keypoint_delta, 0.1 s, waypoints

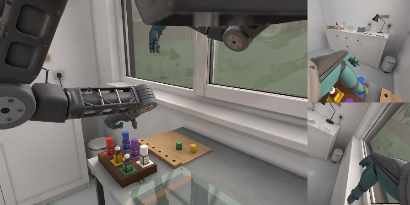R 6 12 1034, 0 100 0, -27 0 96, 96, tips 15 -12 123, 21 106 124, 4 106 125, -13 107 122. L -130 295 740, 4 82 58, 99 6 -15, 75, tips 15 -1 125, 24 -89 126, 6 -94 126, -10 -40 66. Camera 432, -1 27 96, 100 3 0

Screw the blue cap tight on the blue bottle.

R500499500500500501499500501 L533484548413546415465522407t500488500i500513500m500516500r500500500
